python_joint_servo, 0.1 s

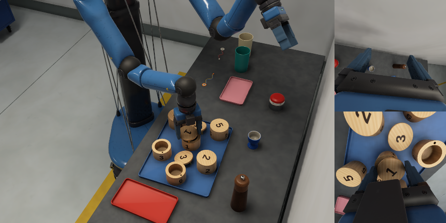R joints -18 33 77 -3 -106 30, 613 -57 84, 9 -3 -100, -23 -97 1, 74. L joints 3 54 100 0 -105 -143, 737 255 450, 75 4 -66, 44 -77 45, 94. Torso joints 651. Camera 1418 -508 1146, -64 29 -71, 47 88 -6
right.servo_j([-0.312, 0.575, 1.348, -0.056, -1.848, 0.523])
right.gripper.move(0.074)
left.servo_j([0.061, 0.938, 1.738, 0.004, -1.825, -2.496])
left.gripper.move(0.094)
torso.move(0.651)

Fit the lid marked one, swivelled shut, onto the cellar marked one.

right.servo_j([-0.309, 0.576, 1.322, -0.050, -1.830, 0.532])
right.gripper.move(0.062)
